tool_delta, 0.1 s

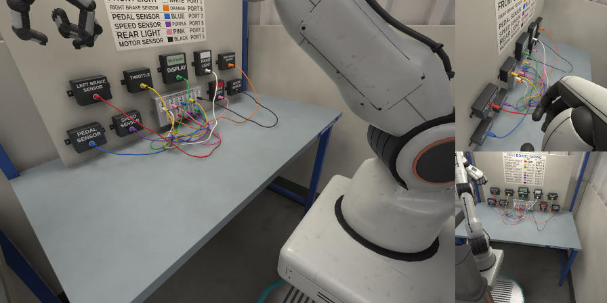R -373 49 544, -38 92 8, 66 21 72, 26, tips 23 33 154, 24 100 157, 8 62 105, -14 57 94, -30 55 84. Base. Camera 422, -1 52 86, 100 2 0

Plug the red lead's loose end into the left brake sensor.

R495492494500499500501t500500500i499500500m500500500r500500500l500500500 B500500500
